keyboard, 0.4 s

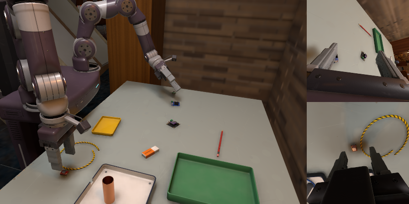R -242 428 471, -1 100 1, 19 -1 98, 56. L 116 376 943, 53 39 -76, -37 -69 -62, 94. Base. Camera 484, 2 45 89, 100 -4 0

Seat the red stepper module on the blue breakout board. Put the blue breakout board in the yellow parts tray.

L> d5 f16 w2 i9 e24 l19
